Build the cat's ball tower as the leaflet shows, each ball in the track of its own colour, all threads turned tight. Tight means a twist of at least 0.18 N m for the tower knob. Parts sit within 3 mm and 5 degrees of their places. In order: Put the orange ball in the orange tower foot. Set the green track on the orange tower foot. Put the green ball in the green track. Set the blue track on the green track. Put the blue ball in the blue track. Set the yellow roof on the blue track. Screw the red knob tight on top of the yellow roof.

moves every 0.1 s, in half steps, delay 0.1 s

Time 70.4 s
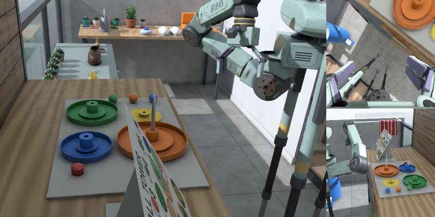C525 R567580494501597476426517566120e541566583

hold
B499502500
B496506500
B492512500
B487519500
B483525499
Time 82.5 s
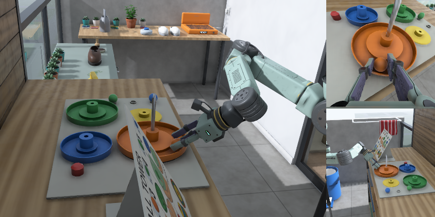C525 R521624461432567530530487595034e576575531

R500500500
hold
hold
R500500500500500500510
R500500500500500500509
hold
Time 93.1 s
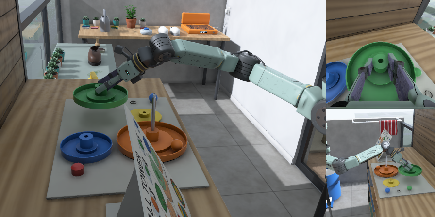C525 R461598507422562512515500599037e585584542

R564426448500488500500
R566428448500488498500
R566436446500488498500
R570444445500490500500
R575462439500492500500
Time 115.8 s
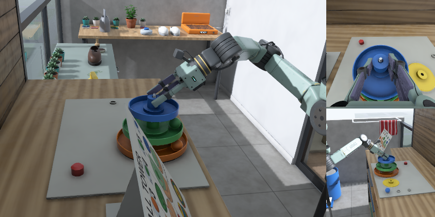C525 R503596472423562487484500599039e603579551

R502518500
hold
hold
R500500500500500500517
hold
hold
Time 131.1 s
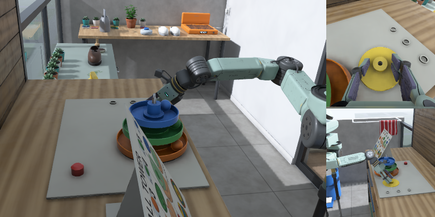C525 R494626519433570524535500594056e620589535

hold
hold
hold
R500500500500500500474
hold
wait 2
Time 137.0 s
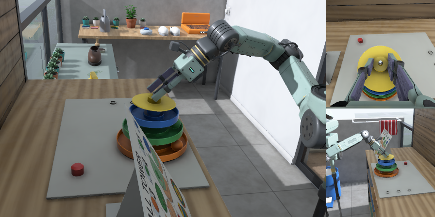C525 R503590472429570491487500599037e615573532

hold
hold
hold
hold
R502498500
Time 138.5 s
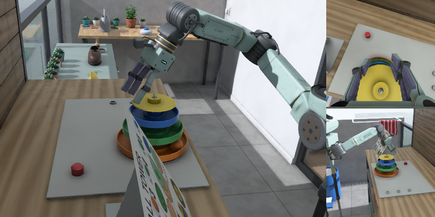C525 R483589463454588484452491587056e582564520

R443528462515474482500e398524450
R443530456515472482500e401518440
R446530452515472482500
R449528449515472482500
R453526447514474484500
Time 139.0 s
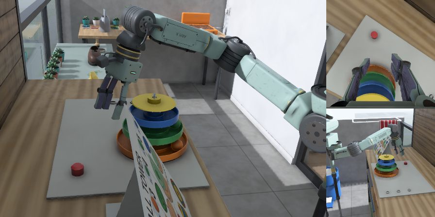C525 R468597451476596487429492570056e557567502

R455528445514474484500
R456528441515472482500
R456530441515472482500
R459540446514474484500
R464550451514478486500
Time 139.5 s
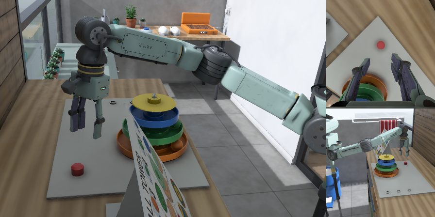C525 R457605435495600496413498549056e539570473

R474554466509484491500
R488550484505494497500
R496528499
hold
R500502500
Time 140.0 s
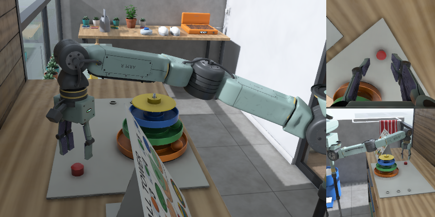C525 R453615431500600500409500543056e535574464

hold
hold
hold
R498516500
R498534500
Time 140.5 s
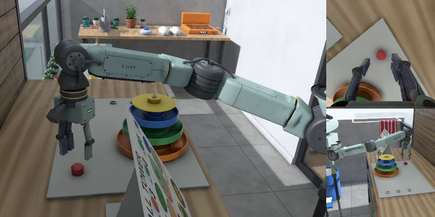C525 R453616431500600500410500543056e535575465

R498544500
R498542502500498500500
R498538500
R498528500500500500500
R500518498
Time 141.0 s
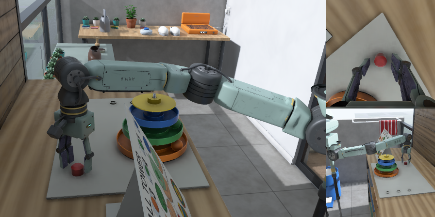C525 R453627431500600500409500542056e534580467

hold
hold
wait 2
R500500500500500500466
hold
hold
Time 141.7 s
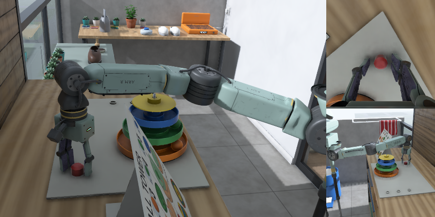C525 R453628431500600500409500542052e534580467

hold
hold
hold
hold
hold
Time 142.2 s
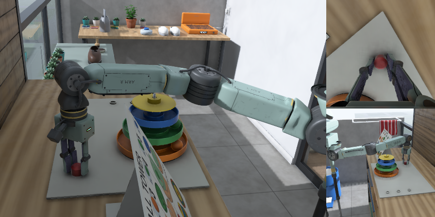C525 R453628431500600500409500542032e534580467

hold
hold
R500486502
R501464504
R506442517500496500500
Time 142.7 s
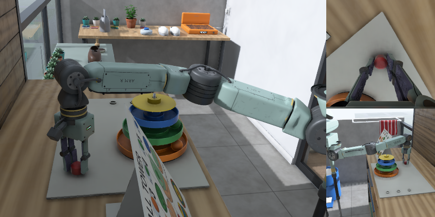C525 R453624431500600500409500542032e534578467

R509428538500490500500
R514426560500486500500
R519436579500482500500
R524444586500478500500
R530446587500476498500
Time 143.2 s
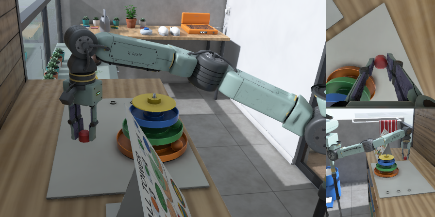C525 R457606448499600500404499528032e540570476

R540446576500476498500
R555440568500476500500
R568442552500476500500
R580444537500476498500
R586446524500476498500e561466555
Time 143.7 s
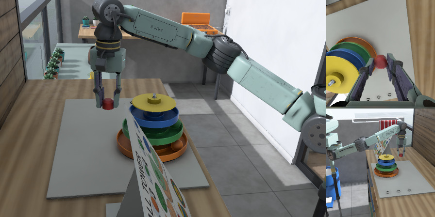C525 R473591464499600500400499506032e553562494

R591446515500476498500
R595454513500480498500
R590470518498484498500
R579488525499488496500
R555508526499494496500
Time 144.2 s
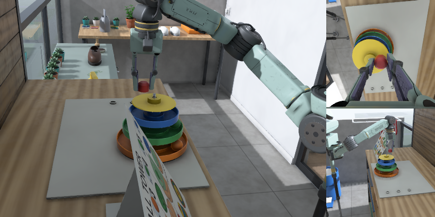C525 R497581470499600500401499488032e570557508

R530514518
R511508508
hold
hold
hold
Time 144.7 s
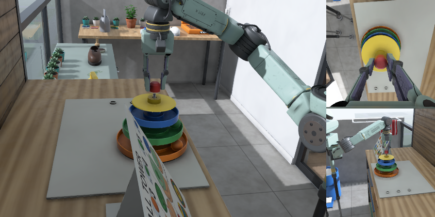C525 R501582472500600500401500488032e574558511

hold
R500506500
R500514500
R500516500500512500500
R500512500500532500500
R500508498500548500500
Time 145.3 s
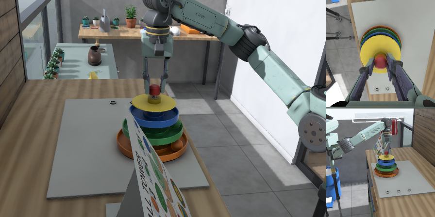C525 R501585472500600500400500499032e574558512

R500506500500552500500
R500506500500554500500
R500506500500552500500
R500506500500552500500
R500506500500552500500
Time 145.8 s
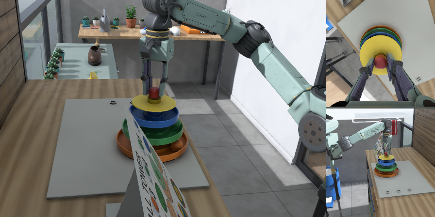C525 R501587472500600500411500546032e577555511

R500508500500554500500
R500508500500552500500
R500506500500552500500
R500506500500554500500
R500506500500540500500
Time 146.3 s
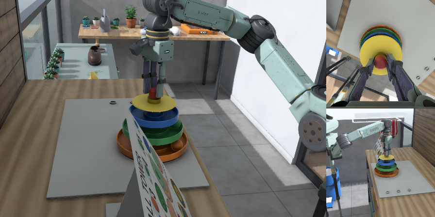C525 R501587472500600500445500583032e579550510

R500506500500520500500
hold
hold
R500502500e497506504
R500502500500506500500e491516507
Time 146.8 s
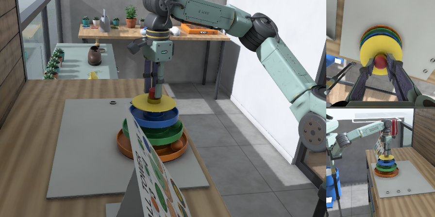C525 R501587472500600500453500588032e580550510

R500502500502544500500e484530512
R500502500502584500500e489520509
R500502500500604500500e495510503
R500502500500606500500e496508501
R500502500502606500500e498502500
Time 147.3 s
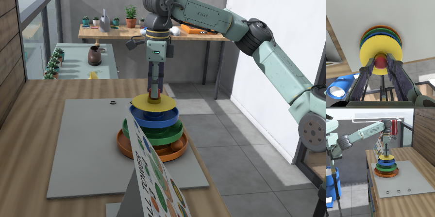C525 R501587472500600500523500597032e577554511

R500502500502608500500e500500500
R500502500500610500500e500496498
R500502500500610498500e500498500
R500502500500610498500e500498500
R500502500500608500500e496506501
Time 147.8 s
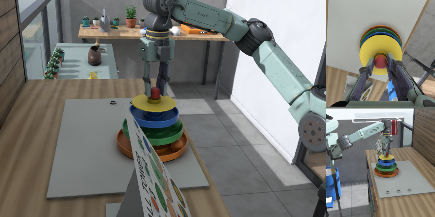C525 R501587472500600500595500531032e578553511

R500502500500606498500e500498498
R500502500500610498500e500496498
R500502500500610500500e502494498
R500502500500600500500
R500502500500562498500
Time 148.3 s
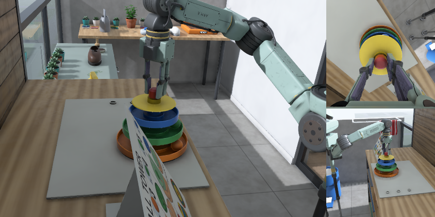C525 R501587472500600500578500437032e579551510

hold
hold
hold
R500502500500500500513
R500502500500492500500
R500502500500452498500
